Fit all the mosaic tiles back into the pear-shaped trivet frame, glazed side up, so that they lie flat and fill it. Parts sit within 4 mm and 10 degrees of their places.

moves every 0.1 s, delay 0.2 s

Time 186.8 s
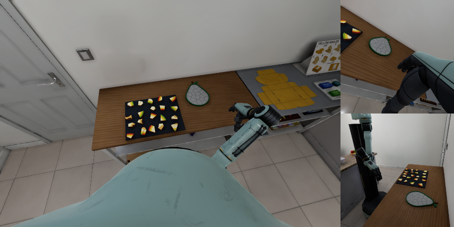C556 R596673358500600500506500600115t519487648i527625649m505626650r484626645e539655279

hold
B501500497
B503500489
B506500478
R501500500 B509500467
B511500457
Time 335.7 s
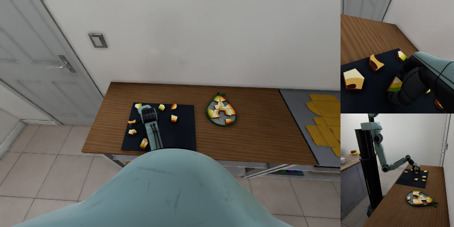C556 R459691364500600500464500593027t520523649i520587650m508552589r487548579e498667262

R500496500t500513498i501488498m500500496r500500496
R500491500i502487498m500500496r500500497
R501486500500501500500m500500496r500501497
R507484500500503500500m500500496r500501497
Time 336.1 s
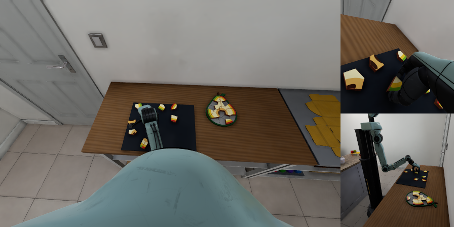C556 R459690364500600500464500593026t520525648i519586650m508552583r487548574e498667262

R516486501500507500500
R528490501499511500500t501513498m500500497r500501497
R539494501499516500500
R548498501500520500500m500501498r500501498
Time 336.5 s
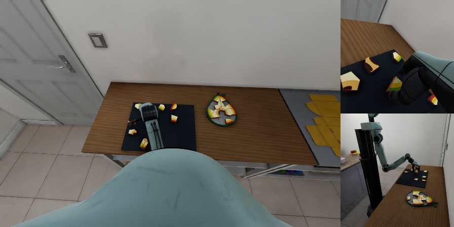C556 R464684364500600500471500596026t519524649i520586650m508552579r487549570e498666263

R555499502500522499500
R558500502500524499500m500501498r500502499
R559500502500524499500
R560500501500524499500
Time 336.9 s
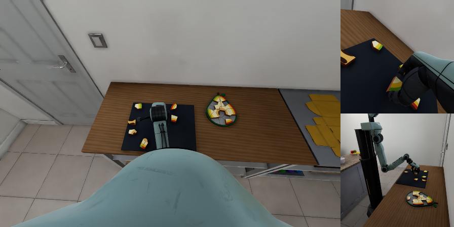C556 R489683365499600500506500600026t519524649i520586650m508553576r487551568e500667260

R560500501500525499500
R559500502500525499500
R560500503500524499500
R560500502500524498500
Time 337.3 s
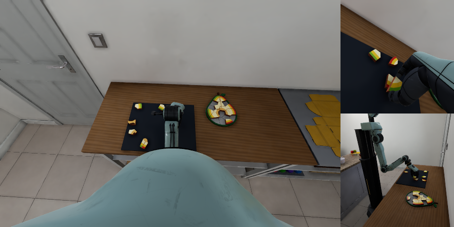C556 R515683366499600500542500591026t519525649i520586650m508554575r487552567e502667262

R559500502500525498500
R559500502499525499500
R560500502499524499500
R560500502500524499500
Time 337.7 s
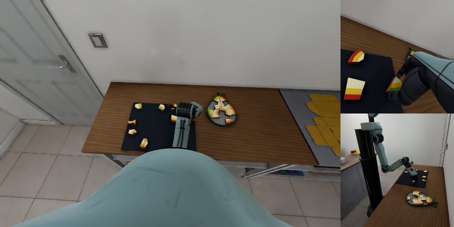C556 R538683367499600500568501573026t519525649i520586650m508554575r487552567e506665269

R559501502500525499500
R554503502500523498500
R545504502500518498500
R532506501500513499500
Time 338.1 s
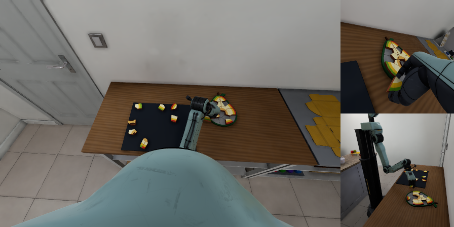C556 R564683368499600500590501543026t519525649i520586650m508554575r487552567e513662279

R520508501500509499500
R511507501500505499500
hold
hold
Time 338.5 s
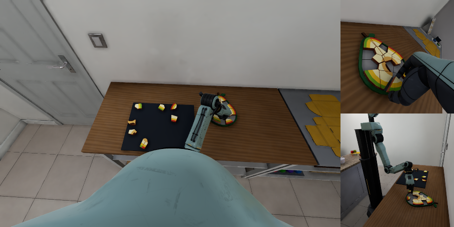C556 R576686368499600500596501527026t519525649i520586650m508554575r487552567e517660283

hold
hold
R501502500
R501504500500501500500
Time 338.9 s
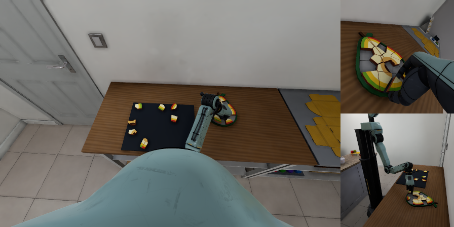C556 R577686369500600500597500526026t519525649i520586650m508554575r487552567e517661283

R502506502
R502506504499500502500
R502506503499500504500
R501506501499500504500
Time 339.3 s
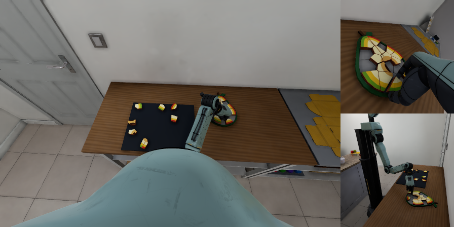C556 R577688369499600500597501525026t519525649i520586650m508554575r487552567e517660284

R500503500500500503500
R499500499500500502500
hold
hold
